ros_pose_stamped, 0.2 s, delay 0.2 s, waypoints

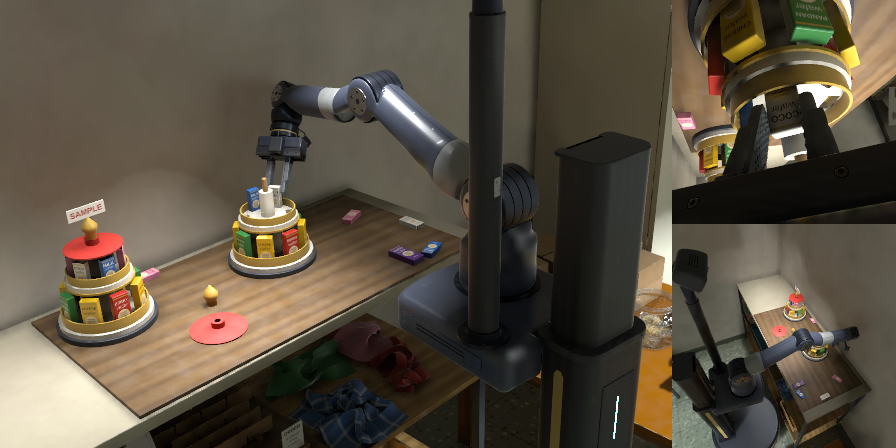R 653 131 163, -36 47 -81, -79 -61 0, 27. Base. Camera -922 1008 890, 76 -50 -42, -57 -82 -6
pose: {position: {x: 0.6533, y: 0.1305, z: 0.1631}, orientation: {x: -0.852, y: 0.422, z: 0.279, w: 0.137}}
gripper: {position: 0.0270}
base: {forward: 0.0000, left: 0.0000, turn_left: 0.000}

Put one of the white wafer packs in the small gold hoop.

pose: {position: {x: 0.6526, y: 0.1299, z: 0.1630}, orientation: {x: -0.852, y: 0.422, z: 0.279, w: 0.136}}
gripper: {position: 0.0435}
base: {forward: 0.0000, left: -0.0006, turn_left: 0.000}
